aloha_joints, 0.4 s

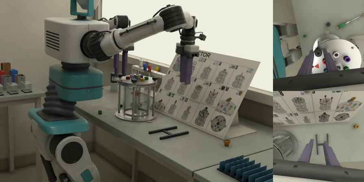R joints 128 48 -124 101 -67 82 51, 459 -270 231, 0 0 -100, -14 -99 0, 35. L joints 92 22 -77 124 100 -100 -162, 299 47 211, 0 0 -100, 99 10 0, 33. Torso joints 350. Base. Camera -644 -1647 607, 51 83 -24, 86 -52 4
[1.609, 0.385, -1.337, 2.157, 1.737, -1.753, -2.820, 0.26, 2.240, 0.840, -2.167, 1.755, -1.163, 1.437, 0.898, 0.27, 0.350, 0.000, 0.000, 0.000]

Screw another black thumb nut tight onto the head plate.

[1.623, 0.388, -1.351, 2.161, 1.744, -1.739, -2.478, 0.26, 2.240, 0.840, -2.167, 1.755, -1.163, 1.437, 0.897, 0.27, 0.350, 0.000, 0.000, 0.000]
